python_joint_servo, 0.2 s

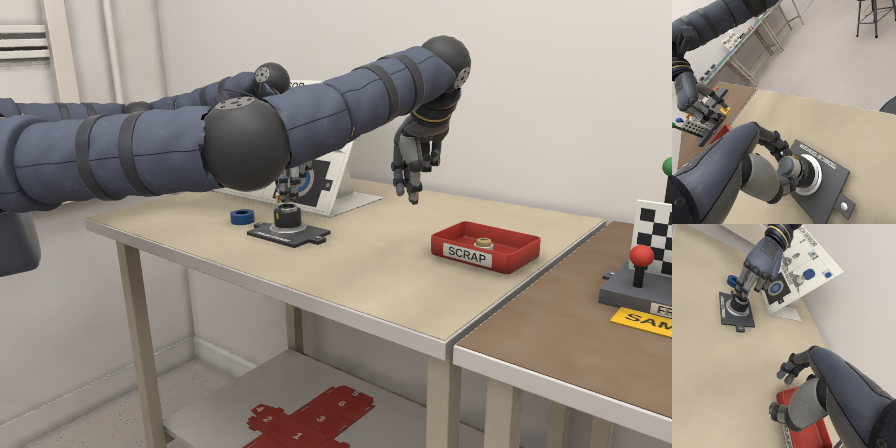R joints 97 51 -85 60 118 -80 -53, 628 -342 976, 0 0 -100, 46 89 0, 34, tips 15 22 124, 24 71 125, 6 71 125, -10 40 66, -22 39 60. L joints 83 8 -67 65 102 -82 -48, 554 -72 936, 0 0 -100, 23 97 0, 24, tips 16 -27 124, 24 -66 126, 6 -66 125, -10 -43 56, -22 -41 51. Torso joints 577. Base. Camera 30 -1017 1209, 53 79 -30, 82 -57 -3
right.servo_j([1.699, 0.892, -1.476, 1.049, 2.059, -1.389, -0.928])
right.gripper.move(0.034)
right.move_thumb(0.015, 0.022, 0.124)
right.move_index(0.024, 0.071, 0.125)
right.move_middle(0.006, 0.071, 0.125)
right.move_ring(-0.010, 0.040, 0.066)
right.move_little(-0.022, 0.039, 0.060)
left.servo_j([1.452, 0.140, -1.166, 1.129, 1.780, -1.435, -0.843])
left.gripper.move(0.024)
left.move_thumb(0.016, -0.027, 0.124)
left.move_index(0.024, -0.066, 0.126)
left.move_middle(0.006, -0.066, 0.125)
left.move_ring(-0.010, -0.043, 0.056)
left.move_little(-0.022, -0.041, 0.051)
torso.move(0.577)
base.move(0.000, 0.000, 0.000)

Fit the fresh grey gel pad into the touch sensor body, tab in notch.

right.servo_j([1.698, 0.891, -1.476, 1.047, 2.060, -1.389, -0.929])
right.gripper.move(0.035)
right.move_thumb(0.015, 0.023, 0.124)
right.move_little(-0.021, 0.039, 0.060)
left.servo_j([1.451, 0.128, -1.167, 1.106, 1.781, -1.439, -0.863])
left.gripper.move(0.009)
left.move_thumb(0.018, -0.044, 0.120)
left.move_index(0.023, -0.057, 0.123)
left.move_middle(0.006, -0.058, 0.122)
left.move_ring(-0.011, -0.043, 0.056)
left.move_little(-0.021, -0.040, 0.052)
